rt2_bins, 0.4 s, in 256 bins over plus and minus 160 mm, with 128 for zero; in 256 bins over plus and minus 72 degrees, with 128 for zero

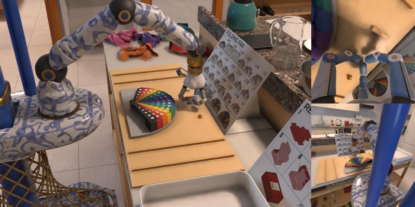R 604 -2 820, 0 0 -100, 100 0 0, 12, tips 0 -16 130, 12 7 130, -11 6 130. Base. Camera 216 -1170 1573, 16 84 -52, 98 -20 -2

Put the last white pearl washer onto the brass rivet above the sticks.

0 128 128 128 128 128 128 223 128 123 132 136 132 135 119 132 135 128 128 128
